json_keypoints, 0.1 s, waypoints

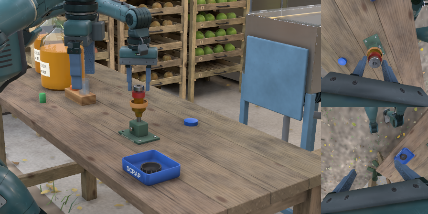R 353 -184 328, 1 0 -100, 0 100 0, 110. L 408 305 163, 0 0 -100, -100 -5 0, 43. Base. Camera 606 -1254 622, -8 95 -32, 100 9 1
{"right": {"points": [352.6, -184.3, 447.6, 353.2, -248.9, 327.4, 353.3, -118.9, 327.9]}, "left": {"points": [407.4, 305.2, 283.3, 376.2, 303.3, 163.2, 439.2, 306.2, 163.4]}, "base": [0.0, 0.0, 0.000]}

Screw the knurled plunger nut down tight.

{"right": {"points": [353.7, -183.5, 447.2, 353.7, -248.5, 327.2, 353.8, -118.5, 327.3]}, "left": {"points": [407.2, 304.9, 283.2, 398.5, 309.2, 163.2, 416.4, 299.7, 163.3]}, "base": [0.1, 0.0, 0.000]}
